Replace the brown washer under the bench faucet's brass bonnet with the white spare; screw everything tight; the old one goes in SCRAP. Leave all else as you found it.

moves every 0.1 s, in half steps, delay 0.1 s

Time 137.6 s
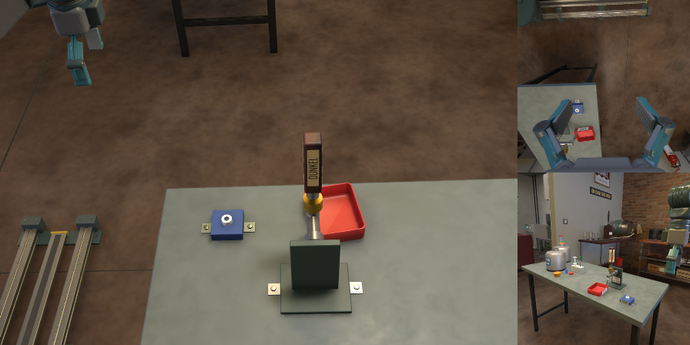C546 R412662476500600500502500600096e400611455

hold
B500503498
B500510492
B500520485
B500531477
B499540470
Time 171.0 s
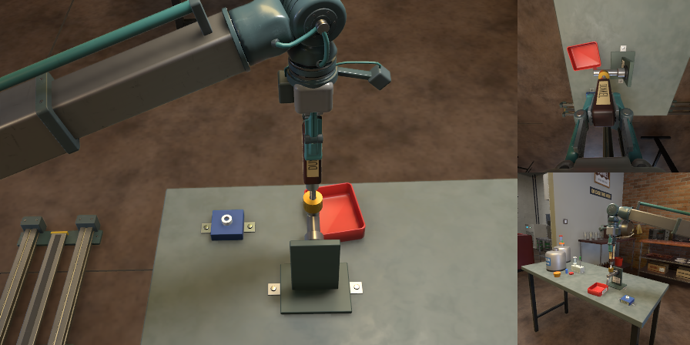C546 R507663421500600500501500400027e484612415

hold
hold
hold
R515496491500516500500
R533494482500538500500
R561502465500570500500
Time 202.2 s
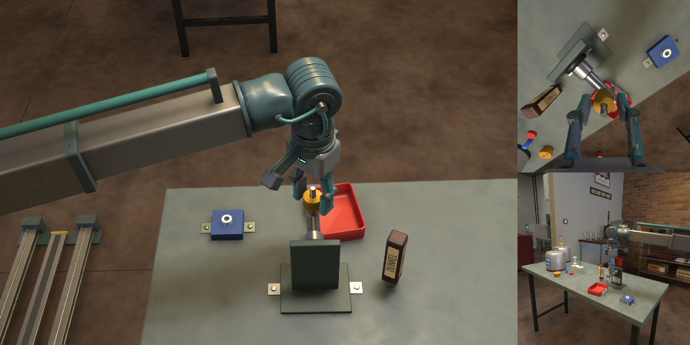C546 R508695421500600500432500574042e483640415

R500500500500638500500
R500500500500638500500
R500500500500638500500
R500500500500638500500
R500500500500622500500
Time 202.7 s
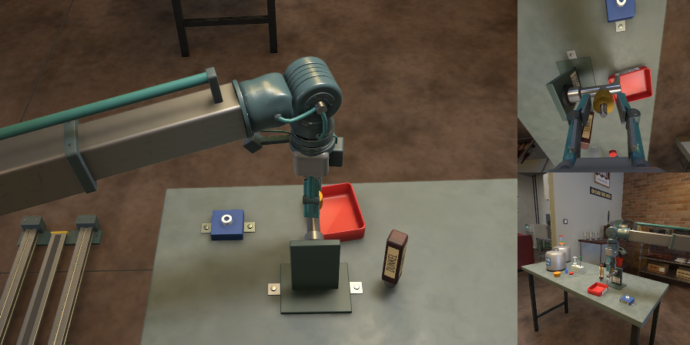C546 R507695421500600500523500597042e483640415

R500500500500592500500
R500500500500560500500
hold
hold
hold
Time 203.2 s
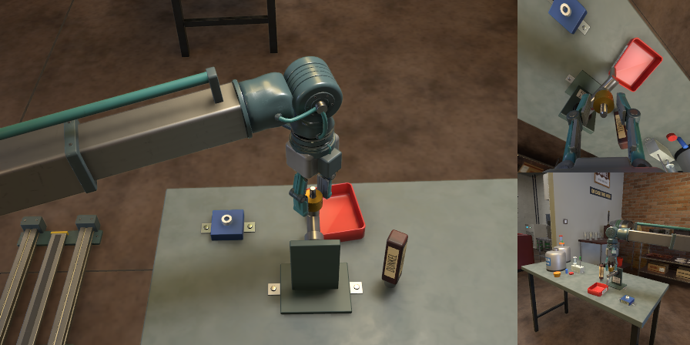C546 R507695421500600500575500566042e483640415

R500500500500500500460
R500500500500500500460
R500500500500500500460
R500500500500500500462
hold
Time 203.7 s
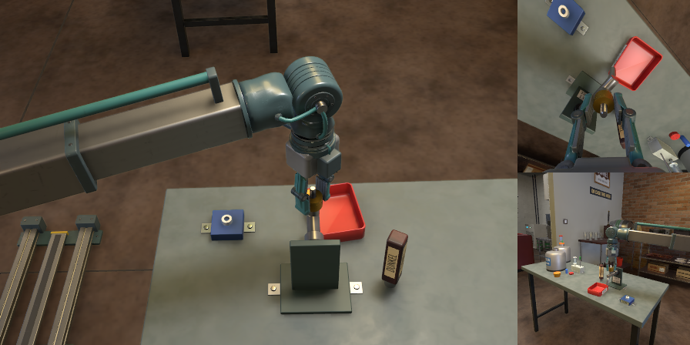C546 R507695421500600500576500565031e483640415

hold
hold
hold
hold
hold
R500500500500480500500
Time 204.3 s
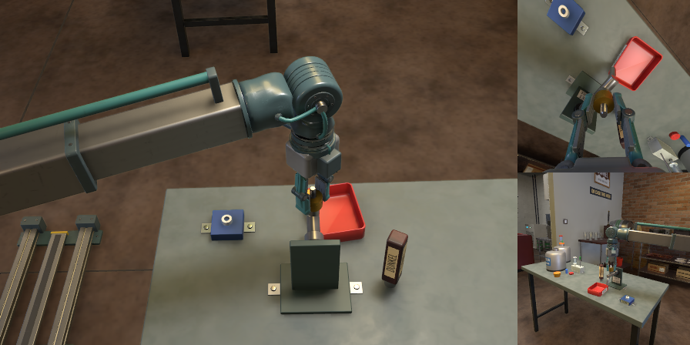C546 R507695421500600500576500565031e483640415

R500498500500458500500
R500498500500420500500
R500498500500390500500
R500498500500368500500
R500498500501360502500
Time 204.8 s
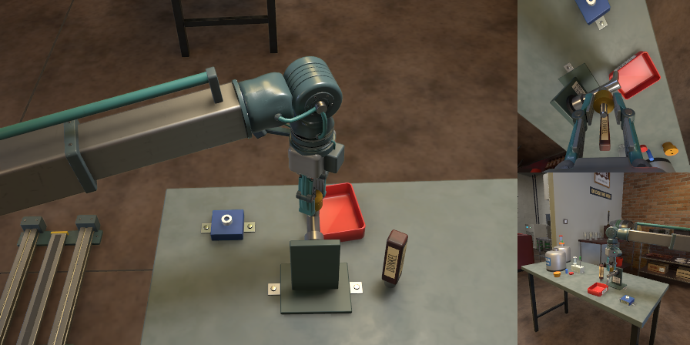C546 R507695421500600500539500592031e483640415

R500496500501356502500
R500496500500354500500
R500496500500354500500
R500496500500354500500
R500496500500354500500
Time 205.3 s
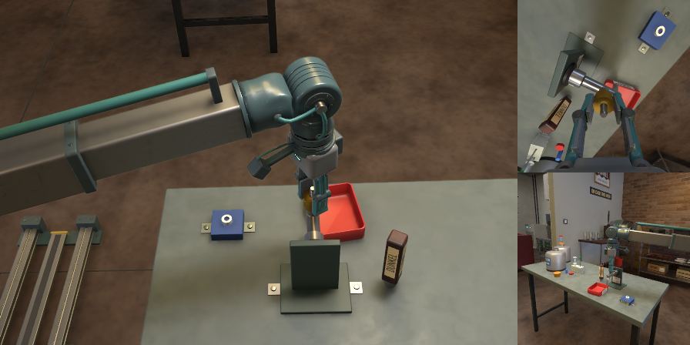C546 R507695421500600500442500582031e483640415

R500494500500354500500
R500494500500354500500
R500494500500354500500
R500494500500354500500
R500494500500354500500
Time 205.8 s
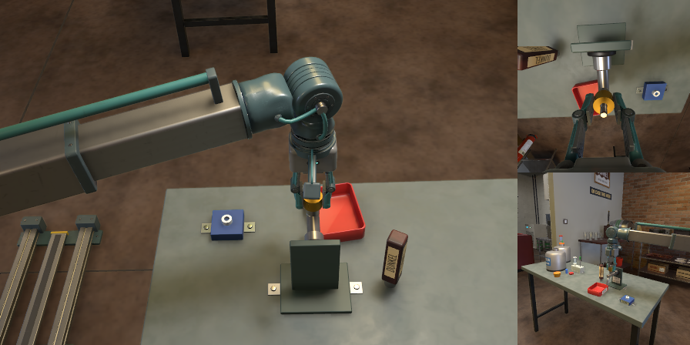C546 R508695421500600500400500493031e483640415

R500494500500354500500
R500492500500354500500
R498492501500354500500
R498492501500360500500
R498492501500384500500
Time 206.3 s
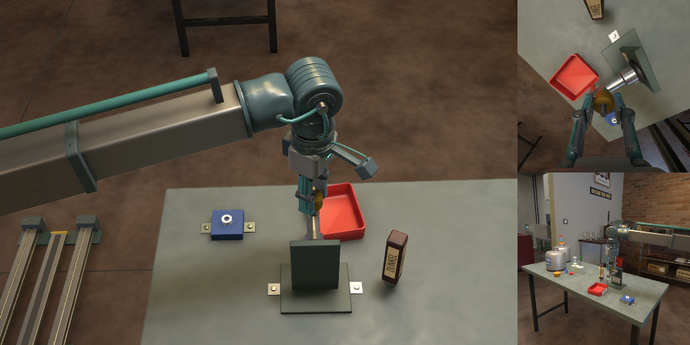C546 R508695421500600500454500411031e483640415

R498492501500416500500
R500492500500450500500
hold
hold
hold
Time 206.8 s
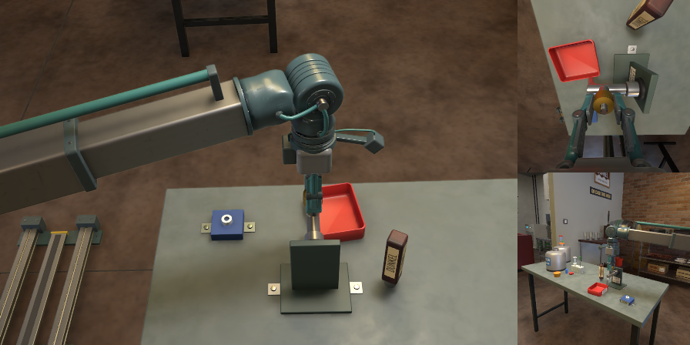C546 R508694421500600500501500400031e484639415

hold
hold
R500486500
R498470501
R498454501
R500448500
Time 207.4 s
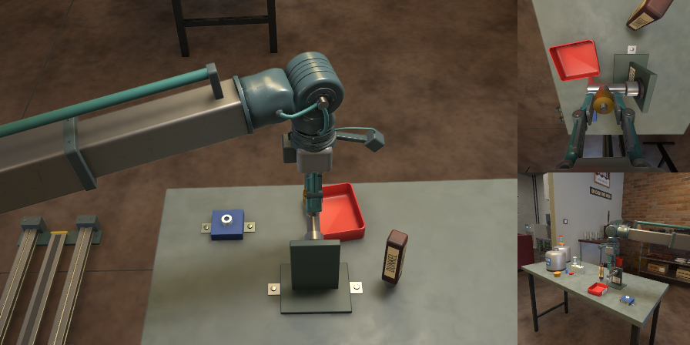C546 R508692421500600500501500400031e484638415

R500450500
R500460500
R500474500
hold
hold
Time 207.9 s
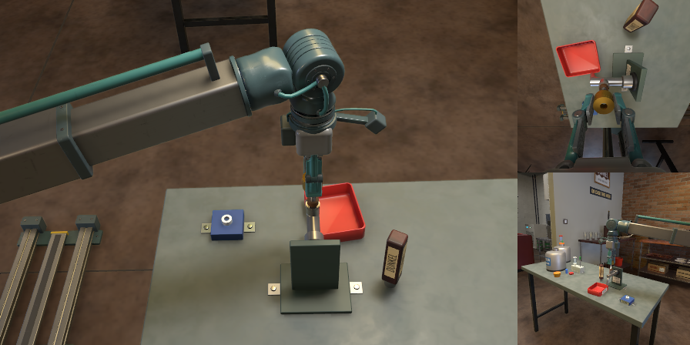C546 R507683421500600500501500400031e484630415

hold
hold
R491498515
R479498534
R460510562499498498500
R447528582
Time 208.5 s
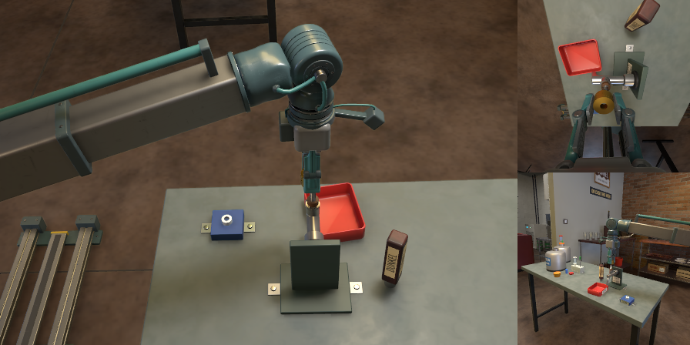C546 R506683423500600500501500400031e483629417

R439554592500498500500
R442574592500496500500
R449596581
R457612568
R467624553501498502500
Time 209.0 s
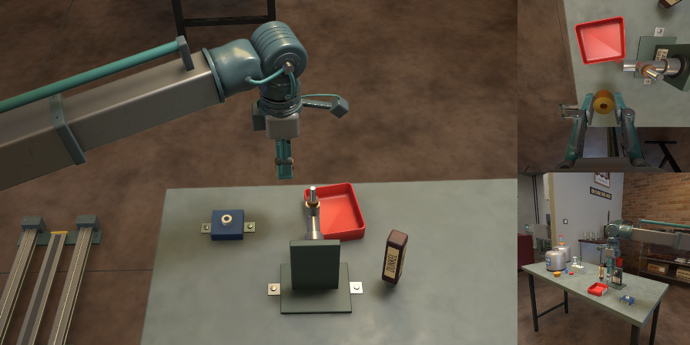C546 R495694440500600499503499400031e472639432

R475630539501496502500
R482624525
R490612513
R496588505
R498566501
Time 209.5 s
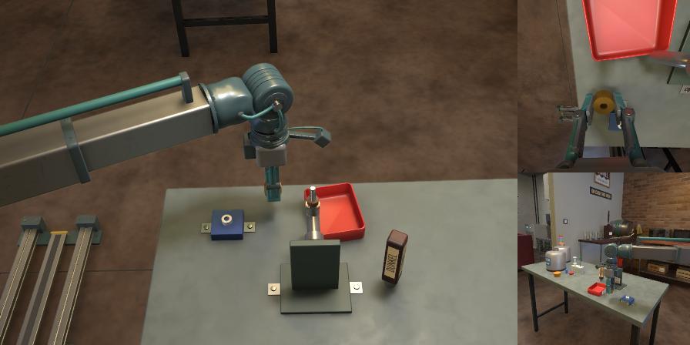C546 R490719448499600500505500400031e467661439

R500544500
R500530500
hold
hold
hold
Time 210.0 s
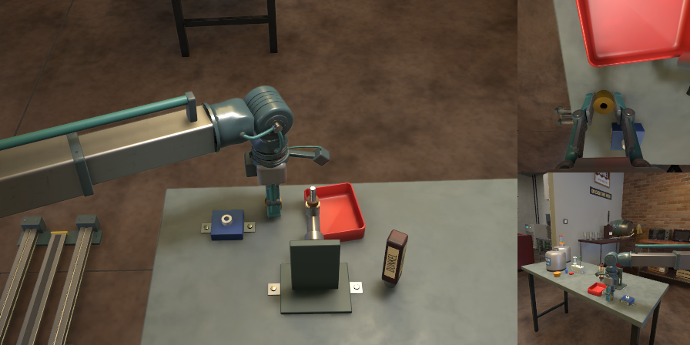C546 R490728448499600500505500400031e467670439

R500504500499500498515
R500502500
hold
hold
hold
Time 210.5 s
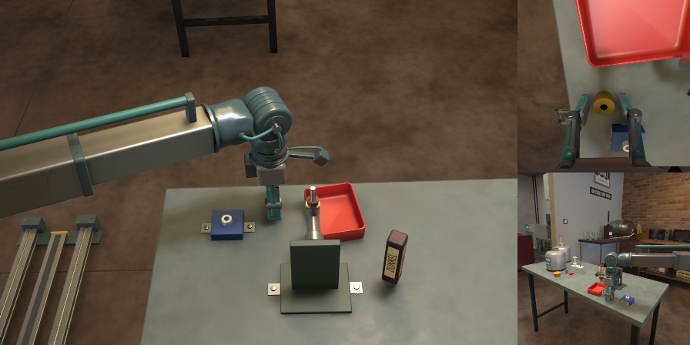C546 R490729448500600500505500400046e467670439

hold
hold
R500476500
R500450500
R501414497
R503388493
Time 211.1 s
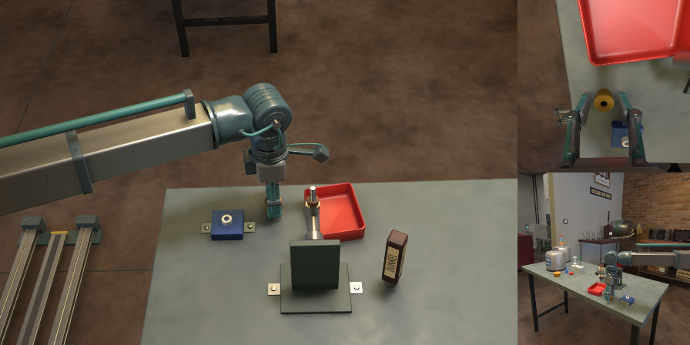C546 R490726448500600500505500400046e467667439

R509370485
R516364476
R527366460
R535372443501502502488
R547388424
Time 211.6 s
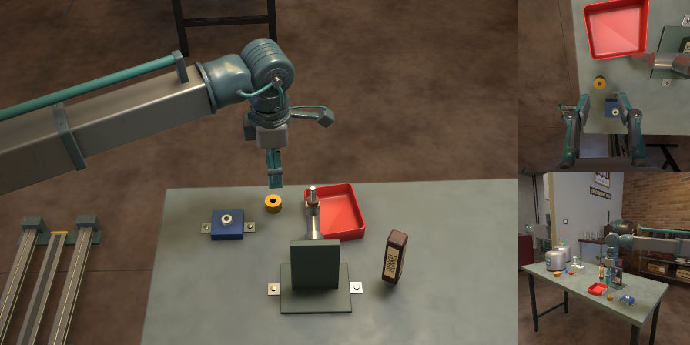C546 R492700445500600500505500400046e469645436

R556406412
R561434404
R560460407
R548488426
R533508447
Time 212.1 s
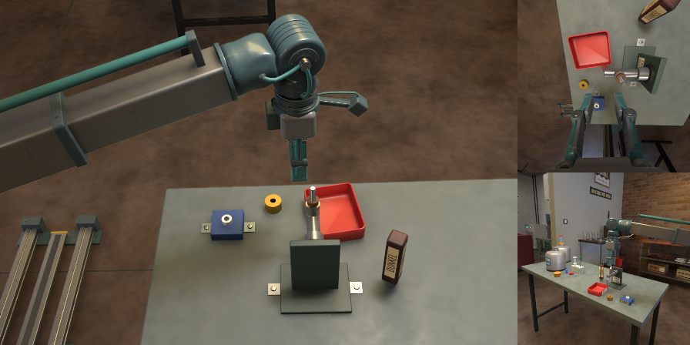C546 R503682428500600500504500400034e480629421

R518514472
hold
hold
hold
hold
R498516501
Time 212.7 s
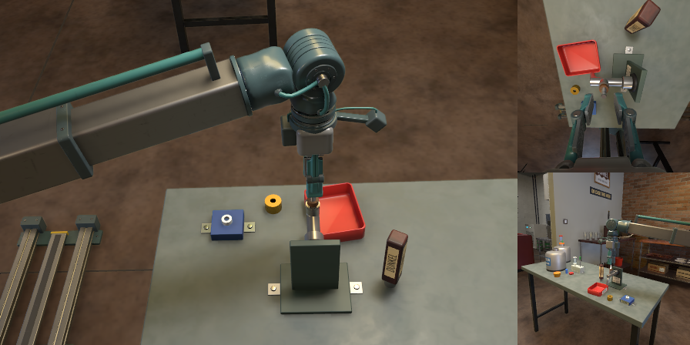C546 R508684421500600500504500400034e484630415

R497534499
R499548498
R500554500
R500546500
R500532500
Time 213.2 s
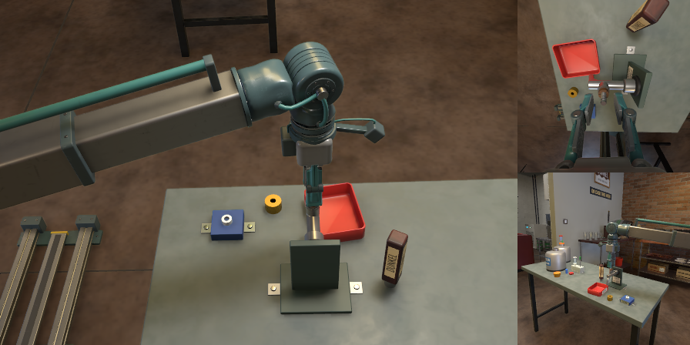C546 R507690421500600500504500400034e483636415

R500518500
hold
hold
R500500500500500500466
R500500500
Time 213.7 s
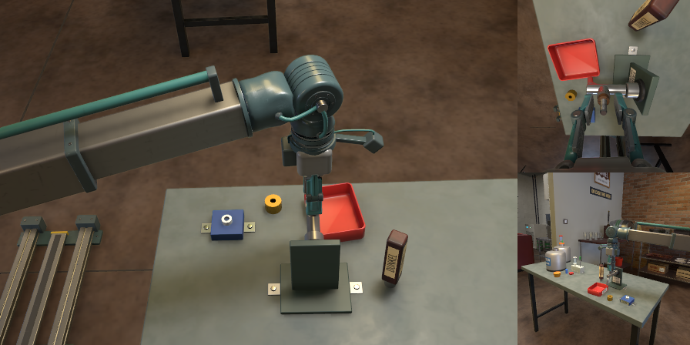C546 R507694421500600500504500400034e483640415

hold
hold
hold
hold
hold
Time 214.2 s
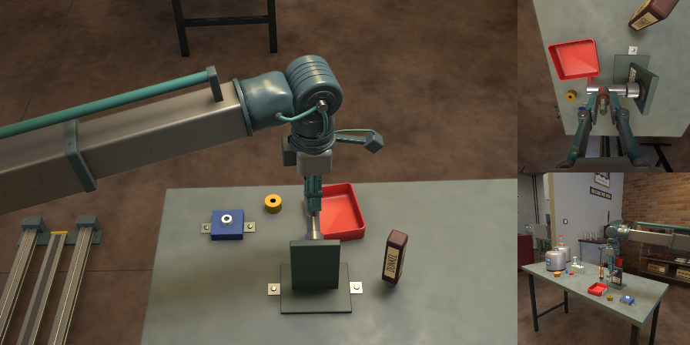C546 R507694421500600500504500400019e483640415

hold
R500484500
R500466500
R500450500
R500444500500502500500
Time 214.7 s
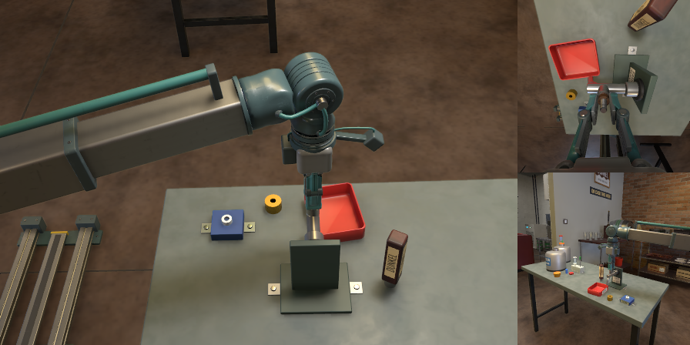C546 R507692421500600500504500400018e483638415

R500440500
R501440502
R512448509499500503500
R527460521500500507500
R553492540500500512500
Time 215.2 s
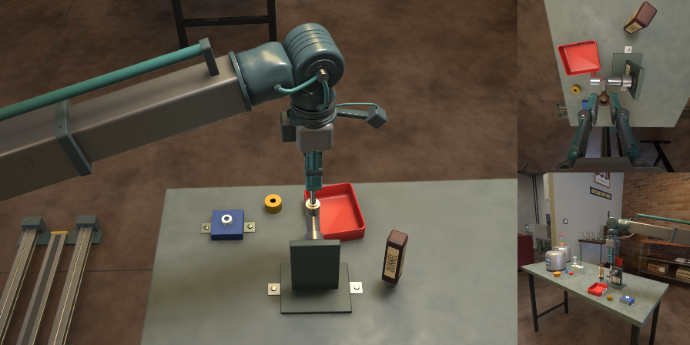C546 R508681421500600500503500400018e484627415

R572528557501502516500
R579566564499502517500
R576592563498500520500
R562610558500500519500
R547622551500500519500
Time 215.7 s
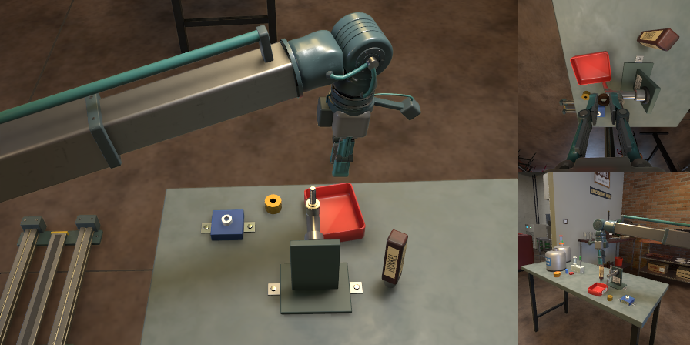C546 R521687431489599500503500400018e503633425

R527624540500502519500
R512616528501502516500
R499594514500500512500
R493568507501500509500
R494538501
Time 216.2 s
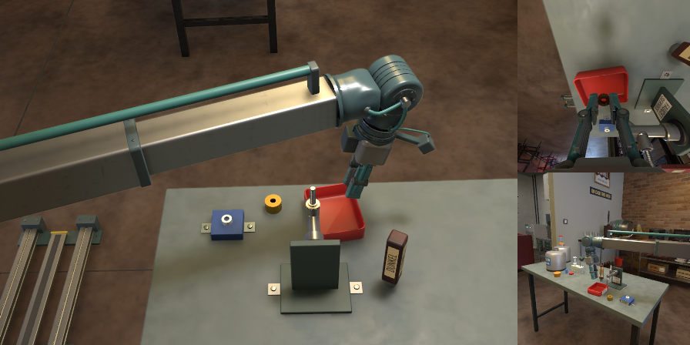C546 R527710439476597499502500400018e516655433

R496520500
hold
hold
hold
R496518500
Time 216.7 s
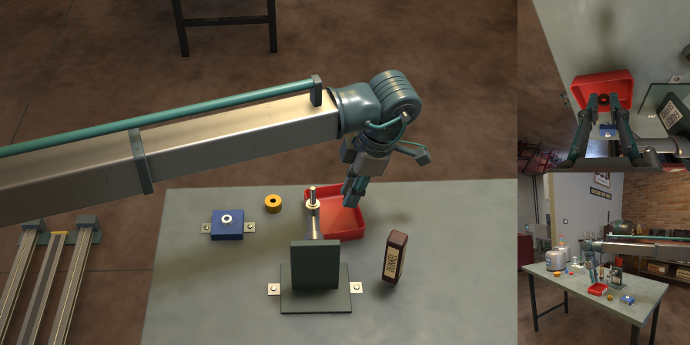C546 R526715440474597500502500400018e516660433

R490538499
R486556499
R484560501
R486550499
R490534499
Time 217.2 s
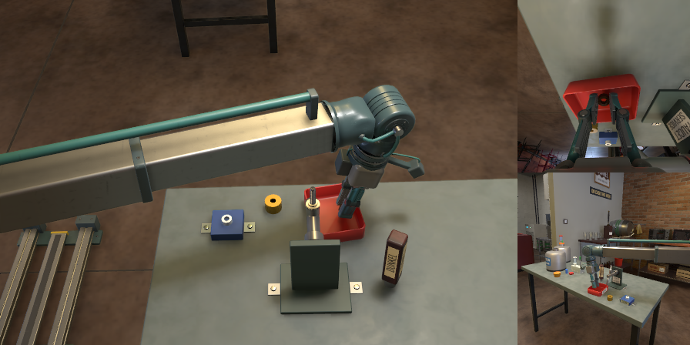C546 R524724439474597500502500400018e515667433

R496518500
hold
hold
R500502500
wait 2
R500500500500500500510
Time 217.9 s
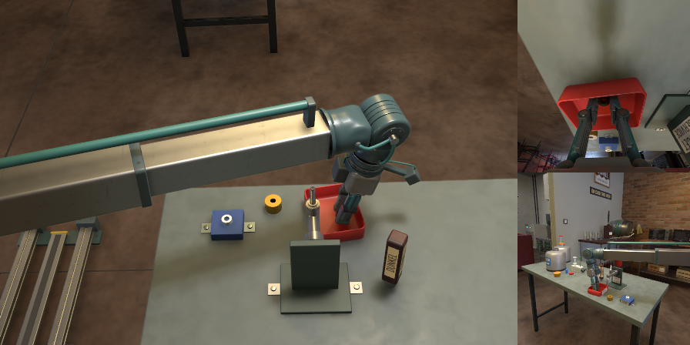C546 R523727440474597500502500400018e513671433

hold
hold
hold
hold
hold
R504480500
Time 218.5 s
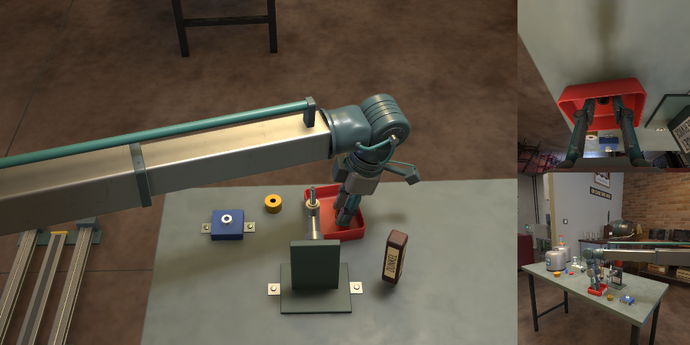C546 R523727440474597500502500400028e513671433

R512456500
R519424500499500498500
R519398500500500496500
R504380500500500493500
R482376497501500490505
